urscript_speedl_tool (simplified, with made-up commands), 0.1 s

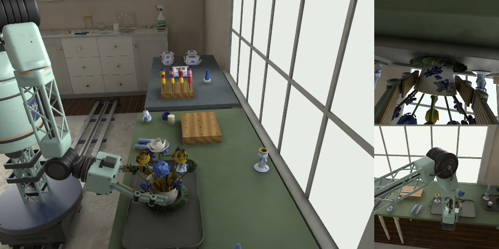R -98 632 724, 96 29 -3, 3 0 100, 110. Base. Camera 689, -1 48 88, 100 3 0

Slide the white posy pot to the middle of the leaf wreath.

speedl(in_tool([0.005, -0.002, 0.003, 0.00, 0.00, 0.00]), a=5)
rq_move(56)
set_base([0.000, 0.000, 0.00])
